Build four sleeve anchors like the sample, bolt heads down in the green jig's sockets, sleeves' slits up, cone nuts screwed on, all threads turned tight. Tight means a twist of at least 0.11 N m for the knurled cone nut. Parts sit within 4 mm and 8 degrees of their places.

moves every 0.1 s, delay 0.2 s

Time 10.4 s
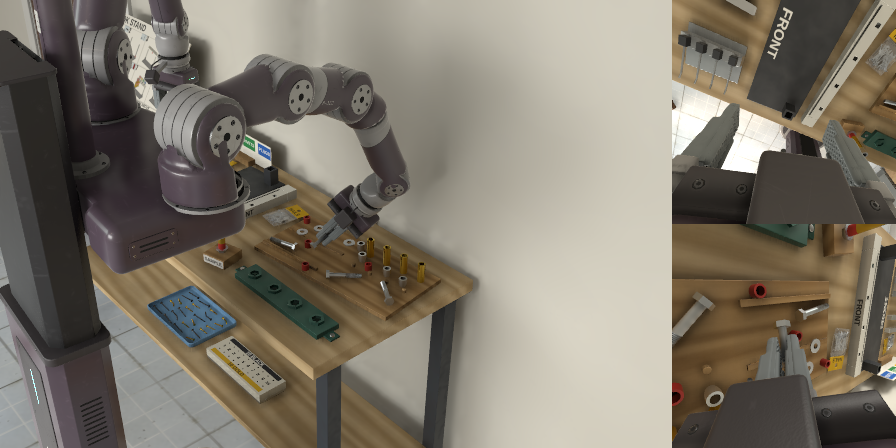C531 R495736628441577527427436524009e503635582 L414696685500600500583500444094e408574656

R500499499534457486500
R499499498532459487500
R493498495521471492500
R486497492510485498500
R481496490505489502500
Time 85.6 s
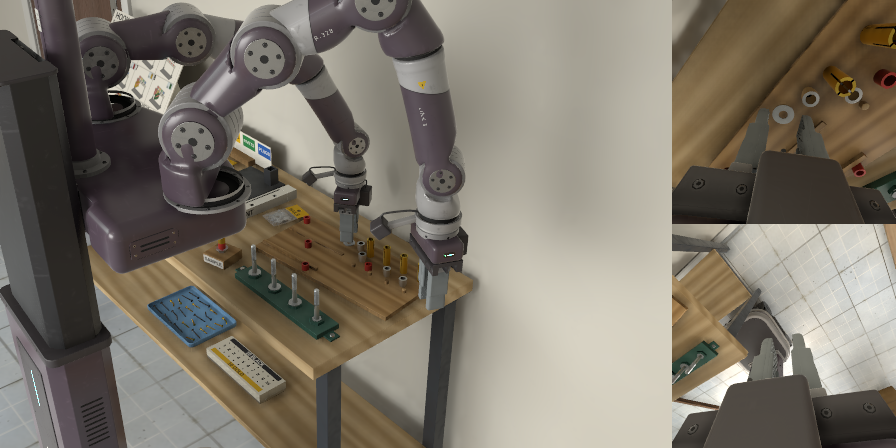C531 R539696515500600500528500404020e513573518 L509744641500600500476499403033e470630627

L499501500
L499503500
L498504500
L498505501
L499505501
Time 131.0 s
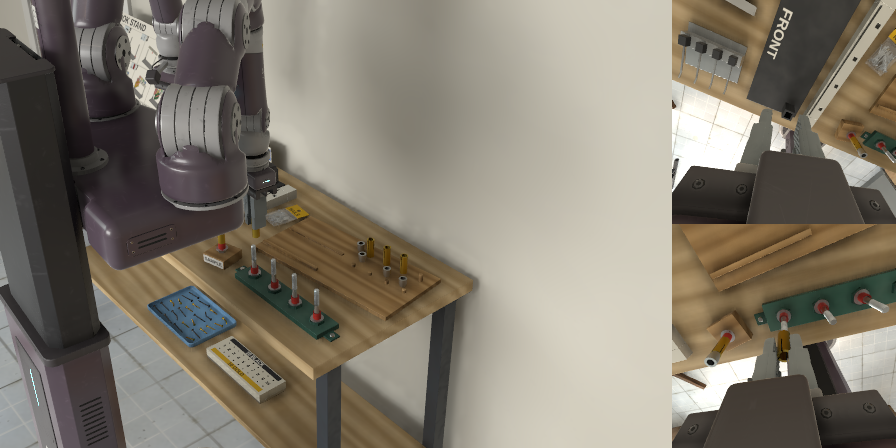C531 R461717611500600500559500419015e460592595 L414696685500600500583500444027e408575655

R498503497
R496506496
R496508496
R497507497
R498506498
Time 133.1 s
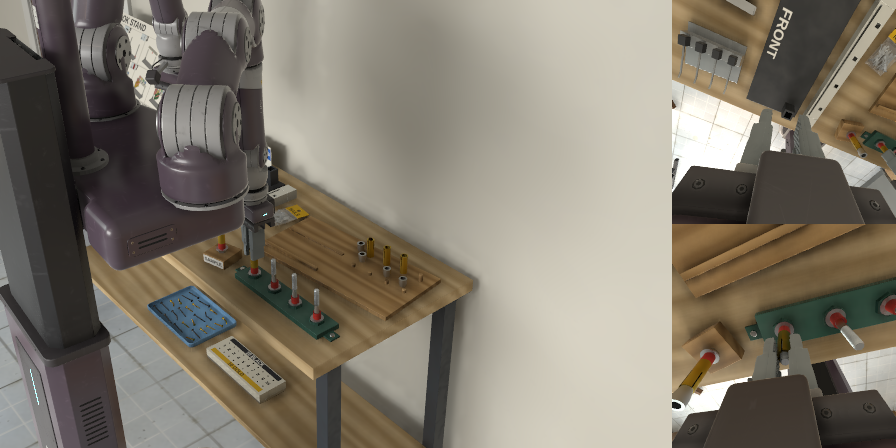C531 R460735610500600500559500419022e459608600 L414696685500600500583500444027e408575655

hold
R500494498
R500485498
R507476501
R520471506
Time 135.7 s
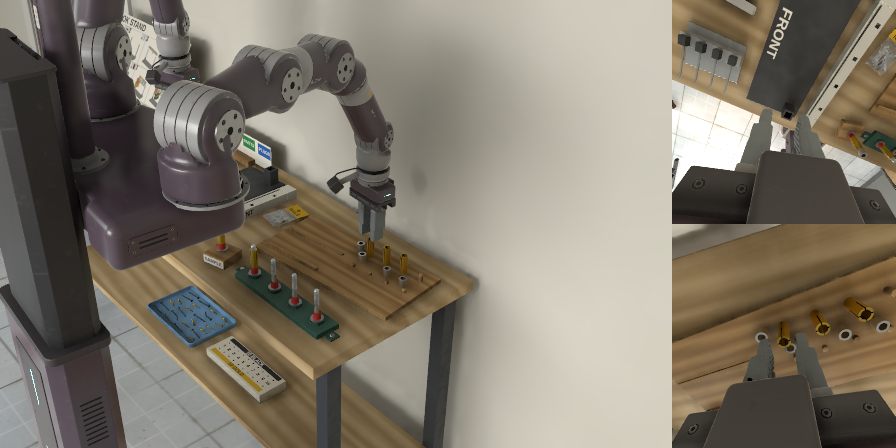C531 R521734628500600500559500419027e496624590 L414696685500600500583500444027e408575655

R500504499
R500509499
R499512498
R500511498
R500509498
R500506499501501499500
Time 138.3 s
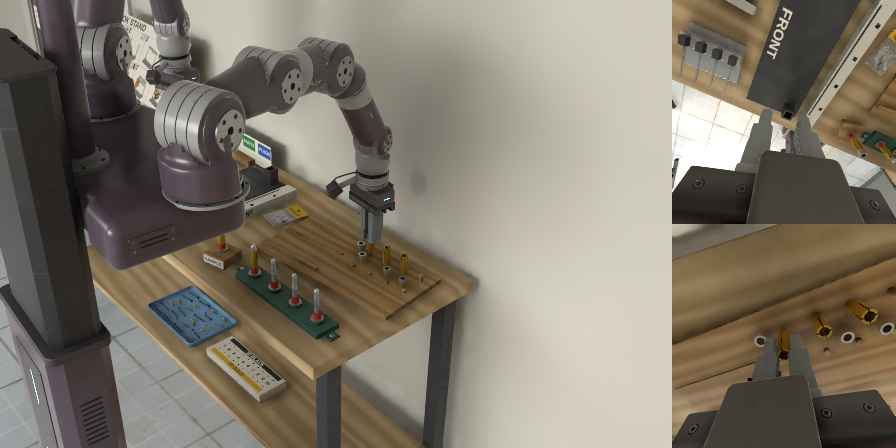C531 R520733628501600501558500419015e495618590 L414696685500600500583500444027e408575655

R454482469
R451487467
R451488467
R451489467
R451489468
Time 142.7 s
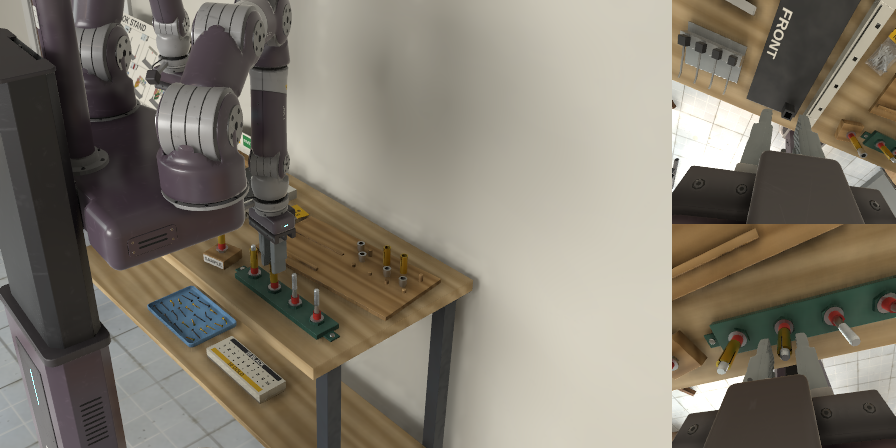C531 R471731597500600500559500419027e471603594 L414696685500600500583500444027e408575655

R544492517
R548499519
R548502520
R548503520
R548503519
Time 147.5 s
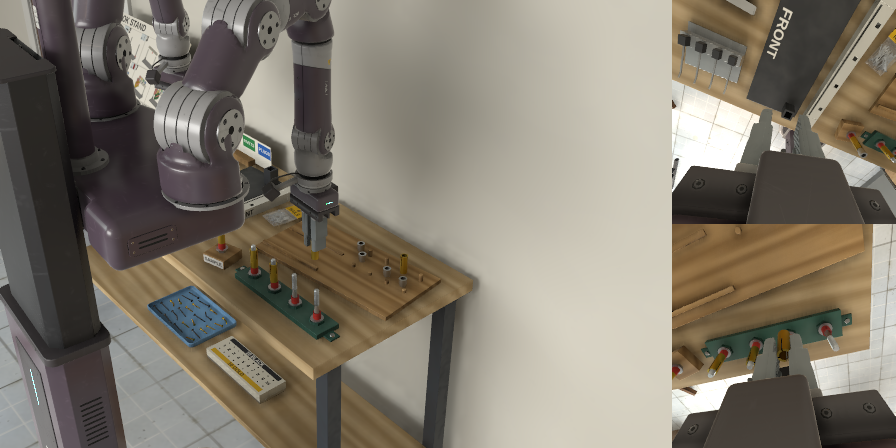C531 R488717588501600500559500419015e484590583 L414696685500600500583500444027e408575655

Re502500506 Le500500499
hold
hold
hold
R499499498
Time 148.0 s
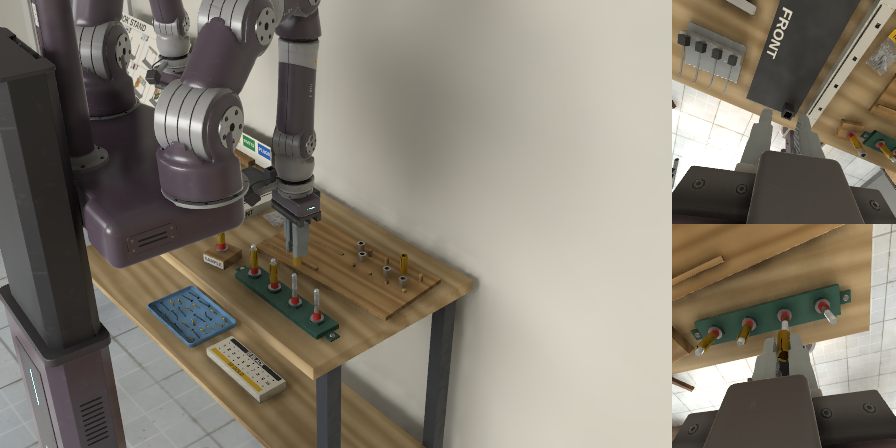C531 R483717585500600500559500419015e483590585 L414696685500600500583500444027e408575655

hold
R499501497
R497504496
R496507495
R496507496
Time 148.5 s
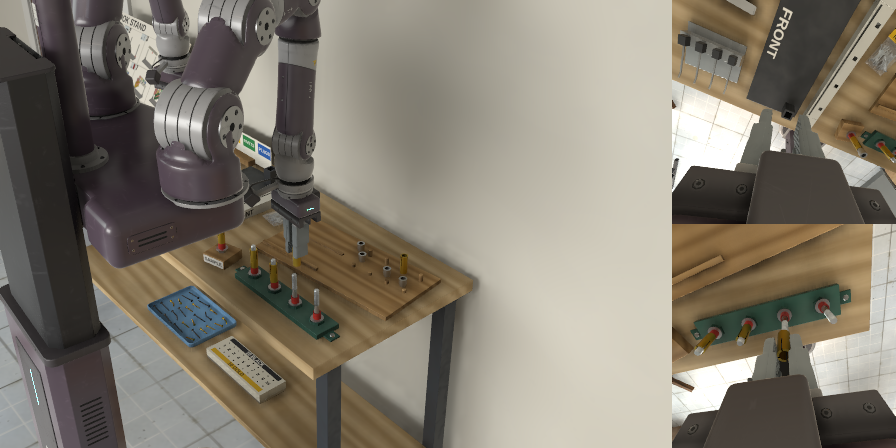C531 R483717584500600500559500419015e483591585 L414696685500600500583500444027e408575655

R498506497
R499505499
R500506499
R500506499
R500509498
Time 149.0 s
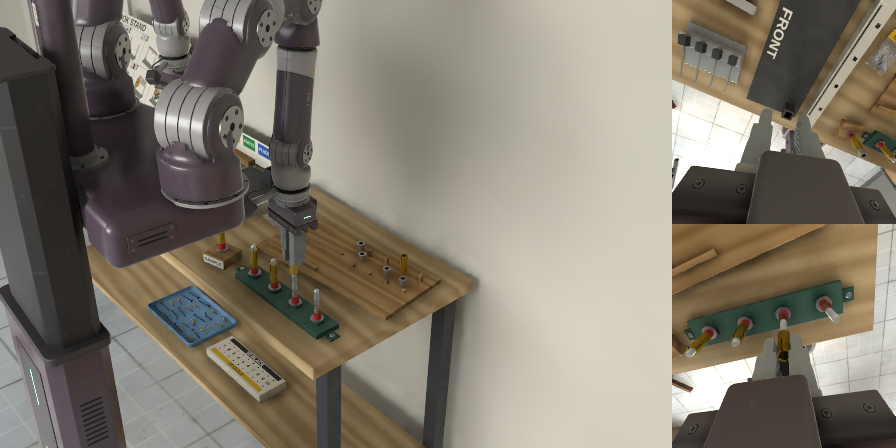C531 R482722583500600500559500419015e483595587 L414696685500600500583500444027e408575655

R500514499
R499520499
R499524499
R500521499
R500514499
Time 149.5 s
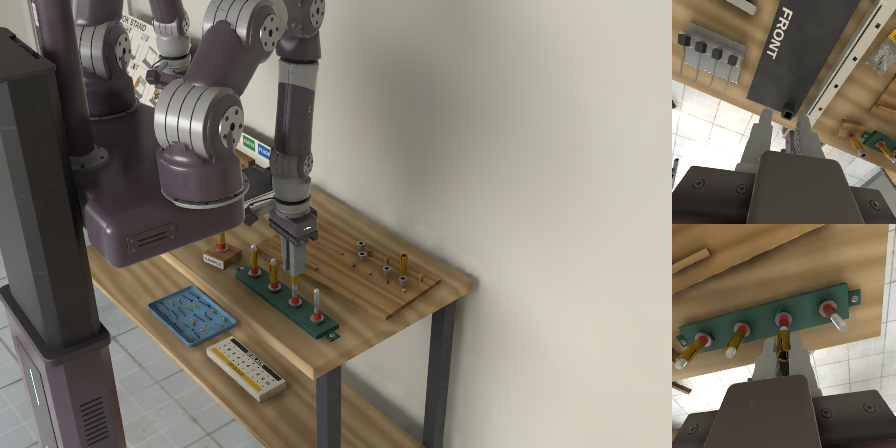C531 R481729583500600500559500419015e484604589 L414696685500600500583500444027e408575655

R500506499
hold
hold
R500499498500500500512
hold
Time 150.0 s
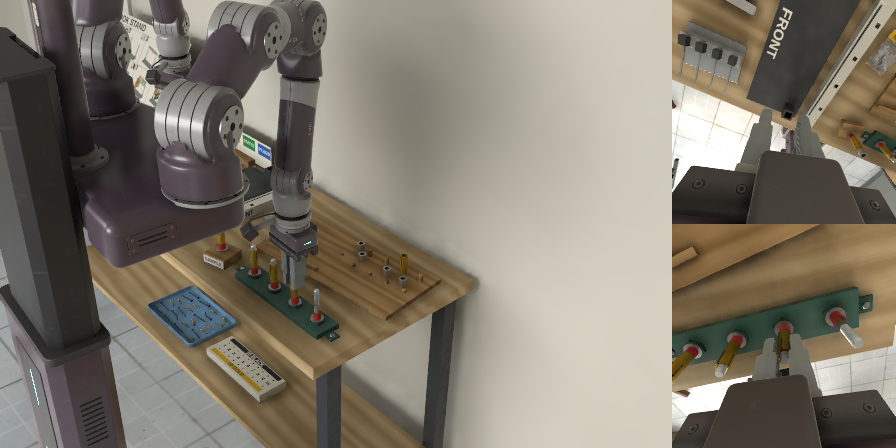C531 R482734583500600500559500419015e484608590 L414696685500600500583500444027e408575655

R500500499
hold
R499498499
R500490499
R502482500
R514478506
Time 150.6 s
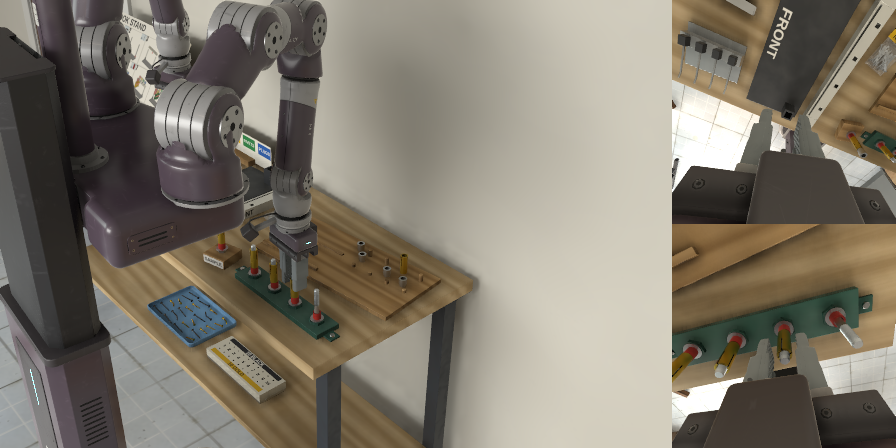C531 R481734583500600500559500419027e484607589 L414696685500600500583500444027e408575655

R527479513
R539488520
R545497523
R546502524
R546502524
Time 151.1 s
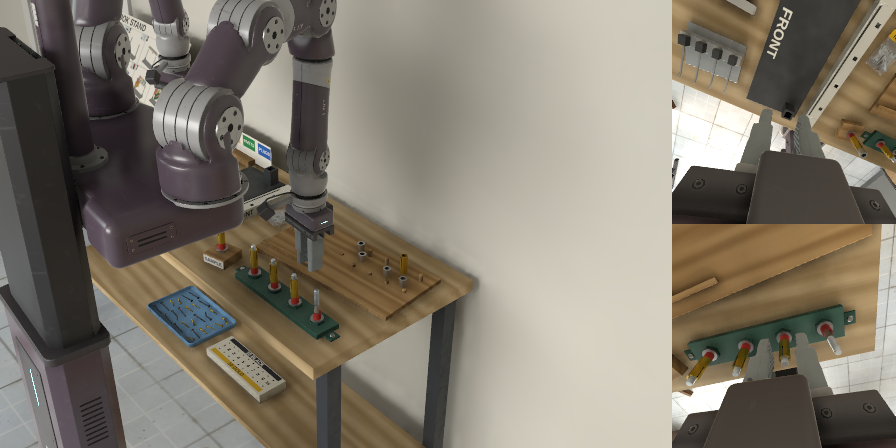C531 R497726591500600500559500419027e492599584 L414696685500600500583500444027e408575655

R546502523
R546502523
R546503524
R546504524
R544507522
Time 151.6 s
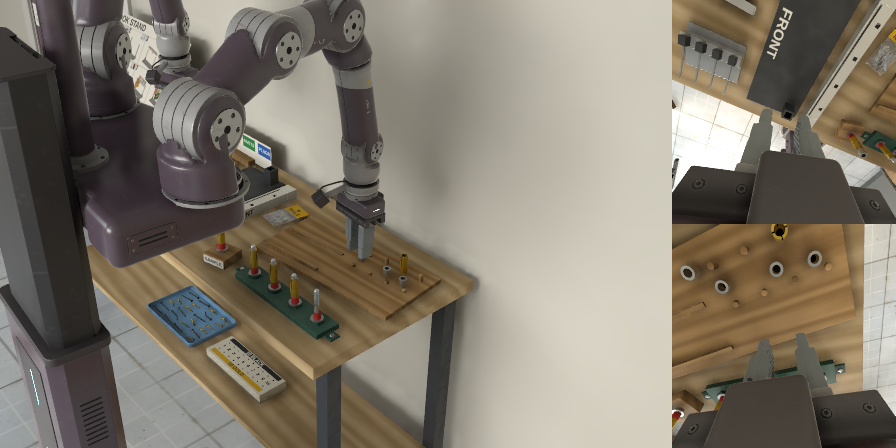C531 R518727602499600500559500419027e502607582 L414696685500600500583500444027e408575655

R539511519
R526515513
R512516506
R503510501
hold
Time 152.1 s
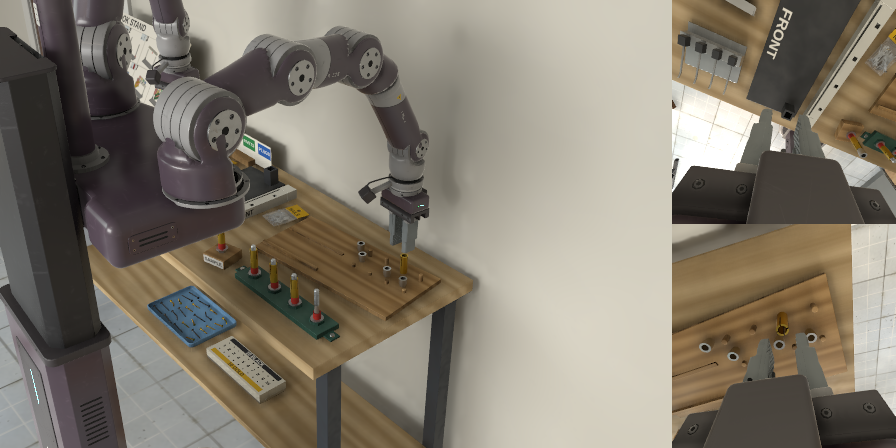C531 R538733612499600499559500419027e507622581 L414696685500600500583500444027e408575655

R499500499
hold
hold
hold
R499504499
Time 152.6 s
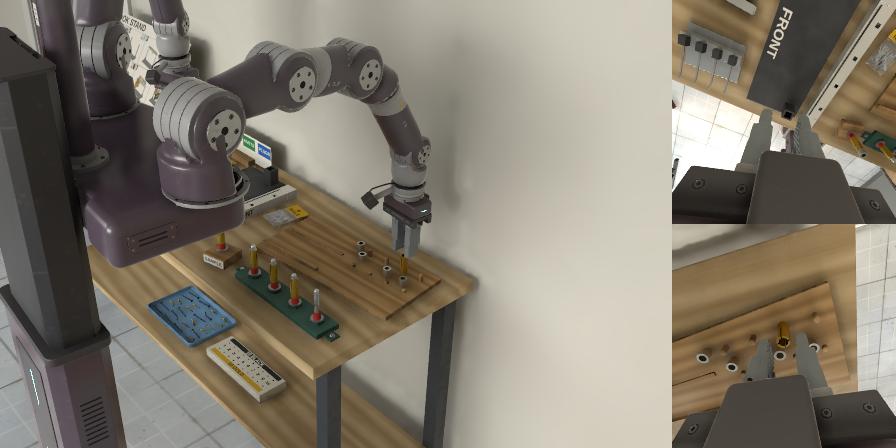C531 R538734612500600500559500419027e507623581 L414696685500600500583500444027e408575655

R499509499
R499511499
R500510499
R500509499
R500506499
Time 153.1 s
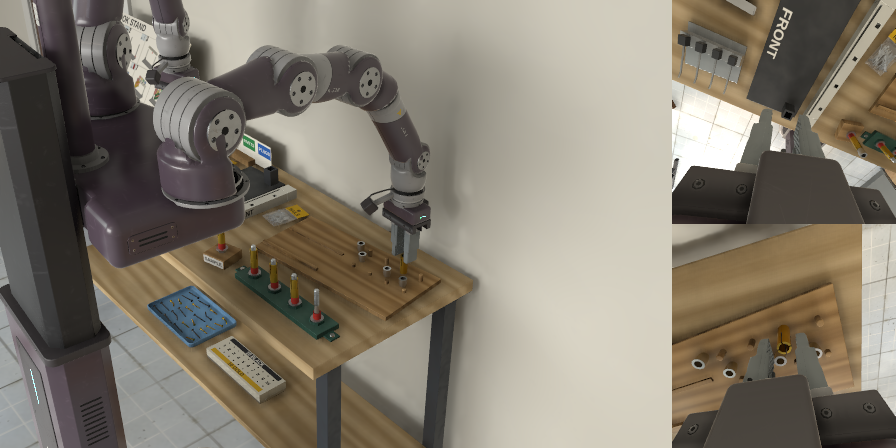C531 R537739612500600500559500419027e507628581 L414696685500600500583500444027e408575655

R500503499
R500500499
hold
hold
R500499499500500500473
hold
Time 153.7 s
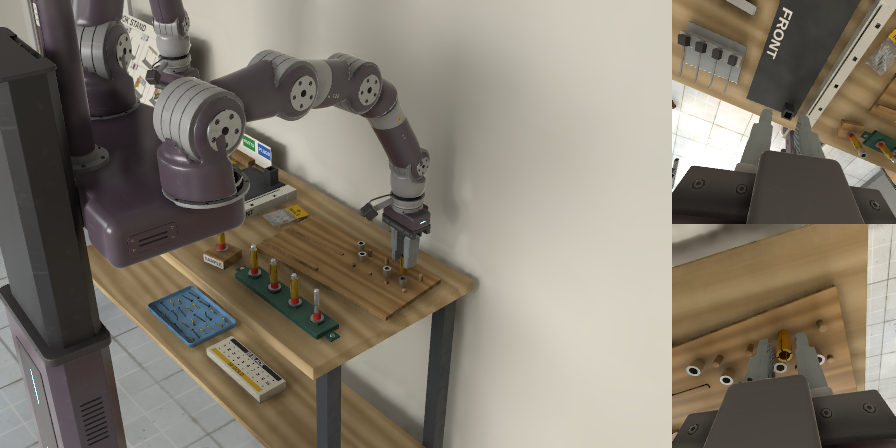C531 R538741612500600500559500419027e507630580 L414696685500600500583500444027e408575655

hold
hold
R499498498
R499490498
R499481498
R496469495
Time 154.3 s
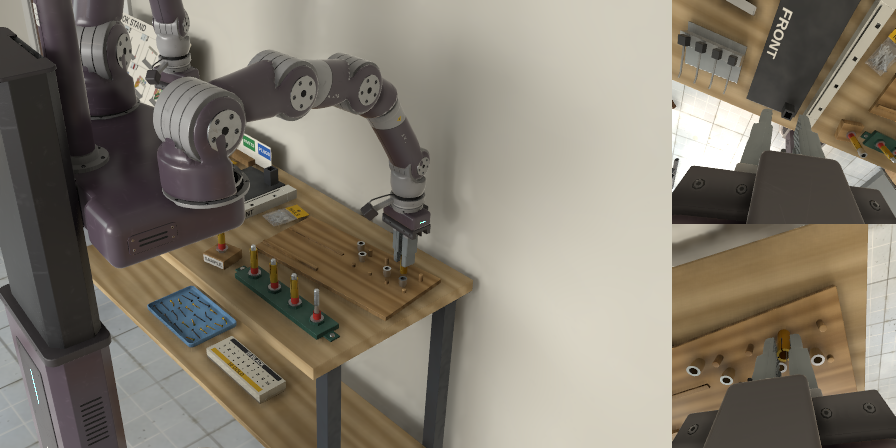C531 R537740612500600500559500419015e507628581 L414696685500600500583500444027e408575655

R490463489
R479467479
R468478469
R463486464
R462489463
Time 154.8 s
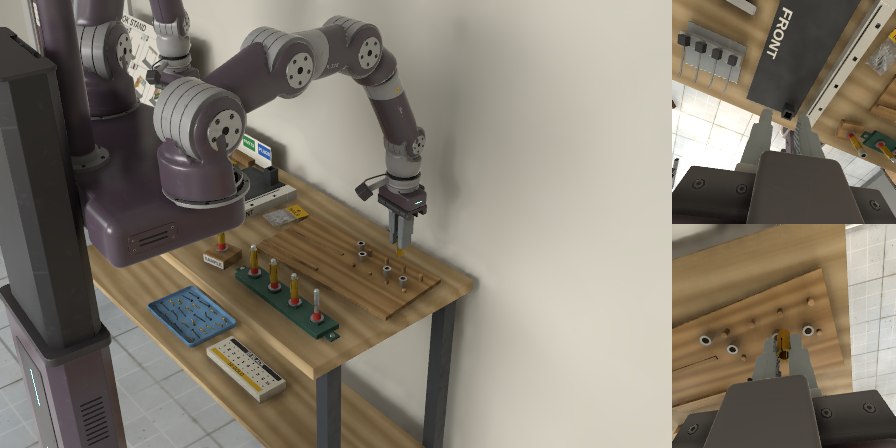C531 R530725605501600500559500419015e505607579 L414696685500600500583500444027e408575655

R462490462
R462491462500500501500
R462491462
R462491463
R463491464
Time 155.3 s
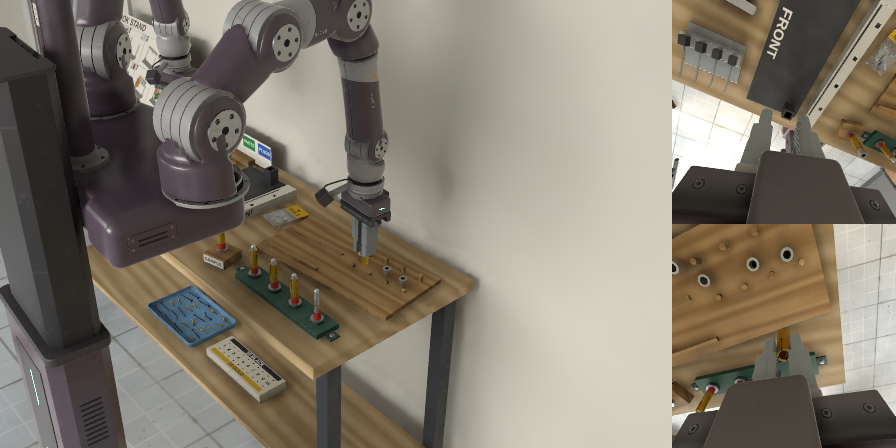C531 R510720586500600501558500419015e500594576 L414696685500600500583500444027e408575655

R466493467
R473496474
R482499482
R491500490
hold
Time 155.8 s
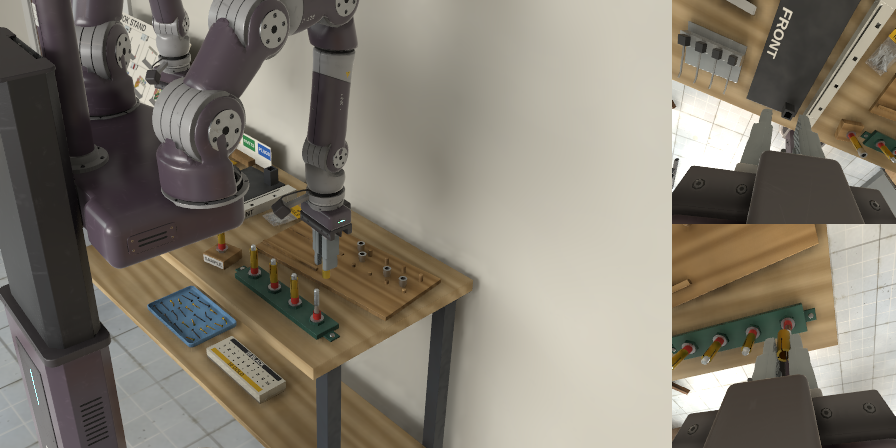C531 R495717572500600500558500419015e496590574 L414696685500600500583500444027e408575655

hold
hold
hold
R498503497
R496506496
R496507496
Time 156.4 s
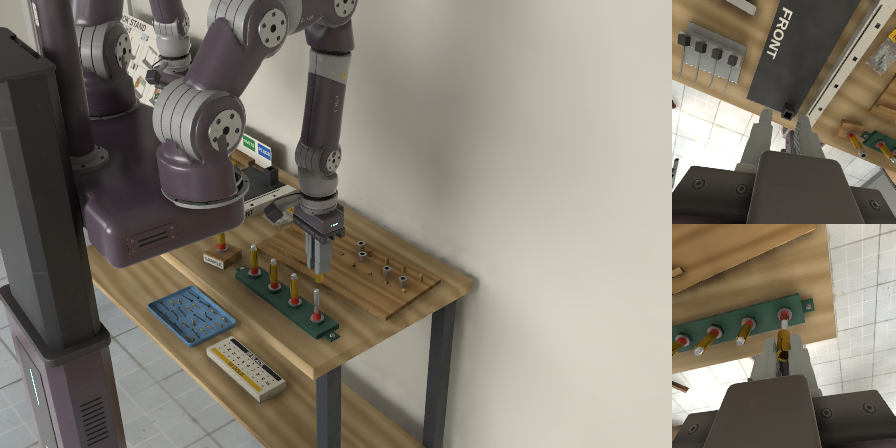C531 R494718571500600500558500419015e496591574 L414696685500600500583500444027e408575655

R498507497
R499506498
R500505499
R500506499
R500507499
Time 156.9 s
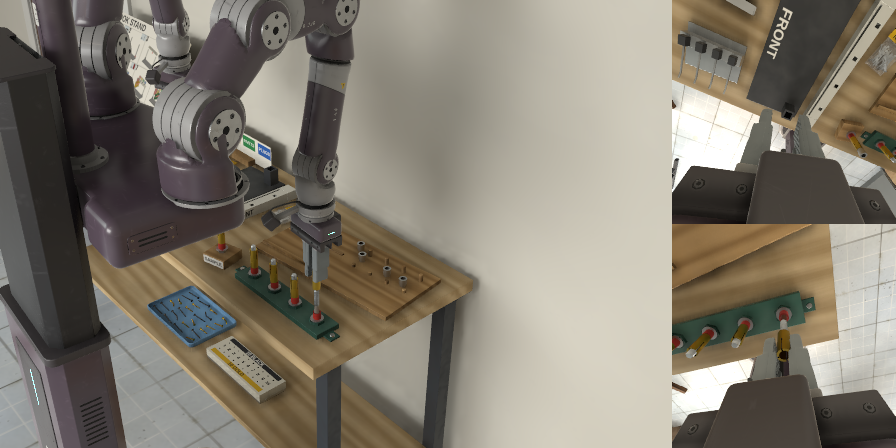C531 R493721570500600500559500419015e497595575 L414696685500600500583500444027e408575655

R499511498
R499517498
R500522499
R500524499
R499518499
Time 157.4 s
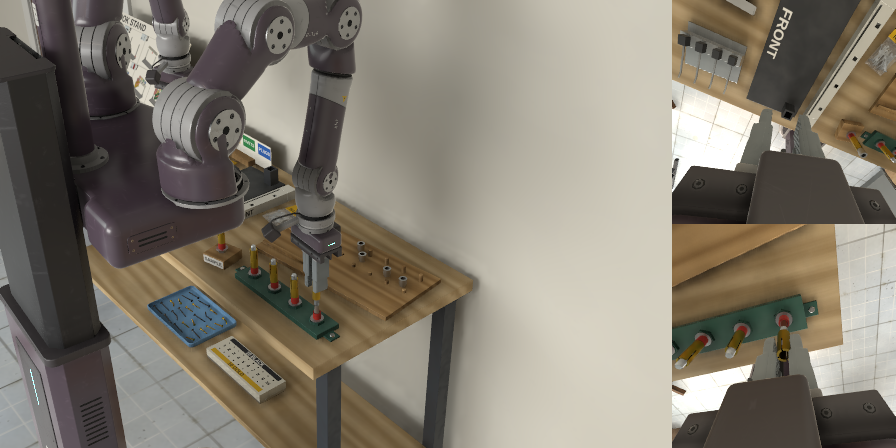C531 R493729570500600500559500419015e498603577 L414696685500600500583500444027e408575655

R499510499
R500503499
hold
hold
R500500499500500500512
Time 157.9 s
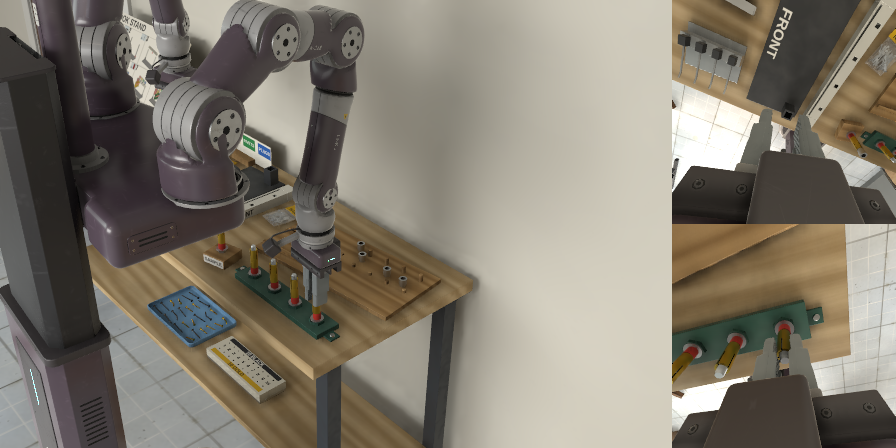C531 R493735570500600500559500419015e499609578 L414696685500600500583500444027e408575655

hold
hold
hold
R500497498
R500490498
R501482501
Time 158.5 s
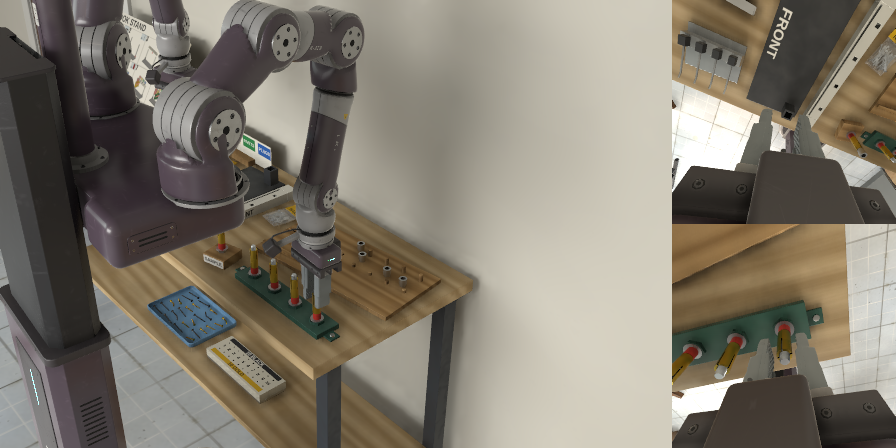C531 R493735570500600500559500419027e499608578 L414696685500600500583500444027e408575655

R509480510500496500500
R519483520500490500500
R524491525500486500500
R525500526500483500500
R524505526500482500500
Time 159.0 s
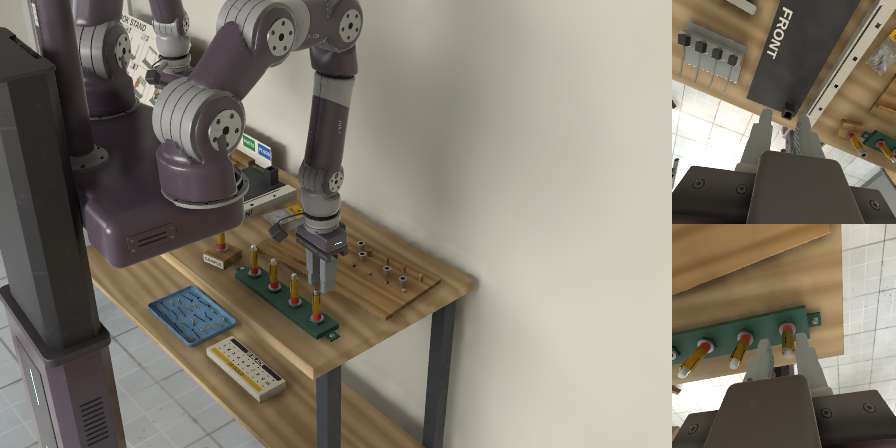C531 R499727577500600500568500427027e499600577 L414696685500600500583500444027e408575655

R524506526500481500500
R523505525501481500500
R523505525501482500500
R524505525501482500500
R524506525500482499500
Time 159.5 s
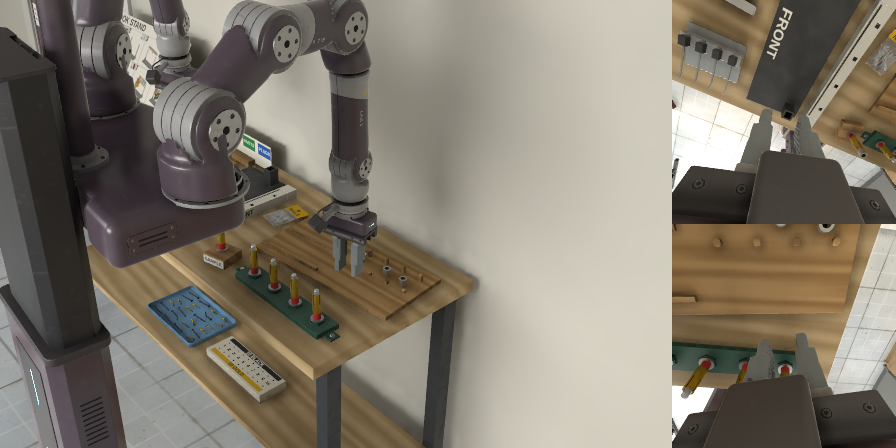C531 R512730591499600500588500453027e501605579 L414696685500600500583500444027e408575655

R524506525500482499500
R523507525501482499500
R523510525501483500500
R522513523501485500500
R515516515500491500500
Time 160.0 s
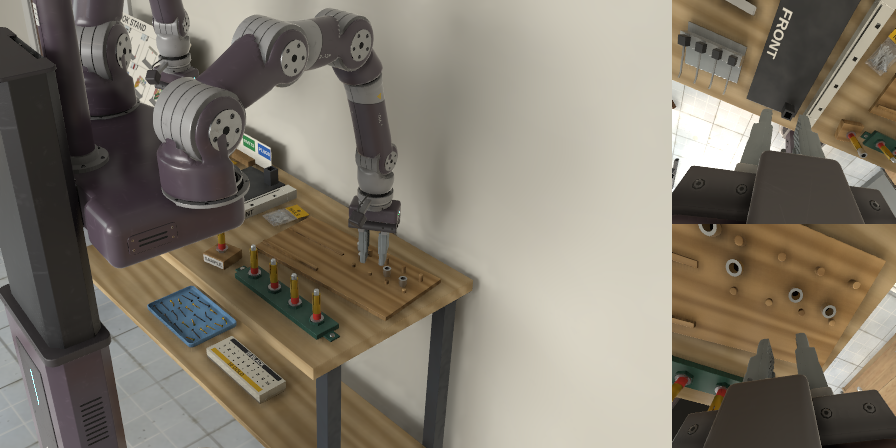C531 R523733604500600500598500481027e504615581 L414696685500600500583500444027e408575655

R508516507
R502510502501499499500
hold
hold
hold
